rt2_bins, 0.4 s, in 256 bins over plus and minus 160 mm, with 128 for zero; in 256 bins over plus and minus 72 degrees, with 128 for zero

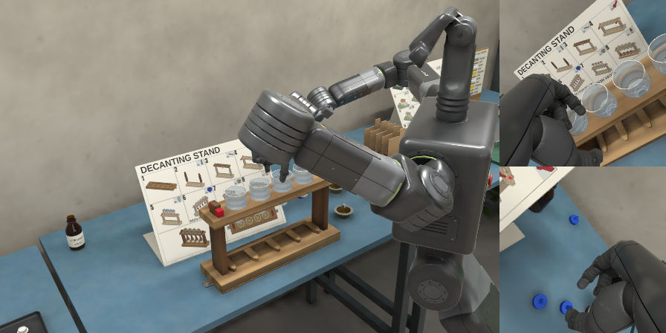R 472 -342 184, -10 -10 -99, 95 -31 -6, 17, tips 15 23 124, 16 66 125, 6 44 74, -10 40 66, -21 39 59. L 380 58 324, 2 0 -100, -87 50 -1, 30, tips 15 -16 124, 15 -78 125, 6 -44 73, -10 -40 66, -21 -39 59. Base. Camera -87 1074 910, 42 -79 -45, -89 -45 -4

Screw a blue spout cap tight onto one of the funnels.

0 139 92 75 105 132 115 243 128 133 127 128 128 128 128 128 128 128 128 128 129 128 128 128 128 128 128 128 128 174 128 129 128 128 127 128 128 128 128 128 128 128 128 128 128 128 128 128
